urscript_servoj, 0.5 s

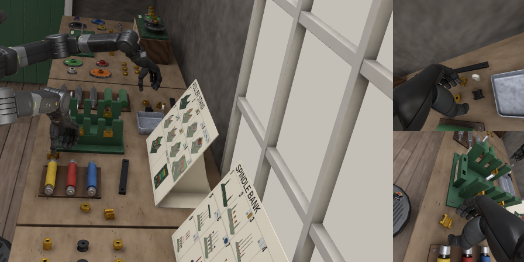R joints 130 24 -112 115 111 -43 -3, 397 24 46, -2 -14 -99, 9 99 -14, 50, tips 15 14 124, 21 80 126, 4 79 125, -12 80 122, -28 82 109. L joints 104 66 -74 81 59 -83 51, 606 514 111, 2 -2 -100, -78 -62 0, 50, tips 15 -15 125, 21 -80 126, 4 -79 125, -12 -80 122, -27 -82 109. Torso joints 144. Base. Camera 856 -1422 918, -1 90 -45, 98 9 15
servoj([2.2732, 0.4198, -1.9461, 2.0075, 1.9363, -0.7431, -0.0475]) # right
rq_move(122) # right
set_thumb([0.015, 0.014, 0.124]) # right
set_index([0.021, 0.080, 0.126]) # right
set_middle([0.004, 0.079, 0.125]) # right
set_ring([-0.012, 0.080, 0.122]) # right
set_little([-0.028, 0.082, 0.109]) # right
servoj([1.8212, 1.1537, -1.2920, 1.4091, 1.0358, -1.4414, 0.8888]) # left
rq_move(123) # left
set_thumb([0.015, -0.015, 0.125]) # left
set_index([0.021, -0.080, 0.126]) # left
set_middle([0.004, -0.079, 0.125]) # left
set_ring([-0.012, -0.080, 0.122]) # left
set_little([-0.027, -0.082, 0.109]) # left
set_torso([0.144])
set_base([0.000, 0.000, 0.0000])

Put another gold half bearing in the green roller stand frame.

servoj([2.2754, 0.4206, -1.9445, 2.0082, 1.9378, -0.7447, -0.0470]) # right
rq_move(121) # right
set_thumb([0.016, 0.014, 0.124]) # right
set_index([0.022, 0.081, 0.125]) # right
set_ring([-0.012, 0.081, 0.122]) # right
set_little([-0.027, 0.082, 0.109]) # right
servoj([1.8213, 1.0129, -1.3685, 1.1575, 0.9019, -1.5154, 1.1509]) # left
set_index([0.021, -0.080, 0.125]) # left
set_little([-0.028, -0.083, 0.109]) # left
set_base([0.000, 0.000, -0.0001])
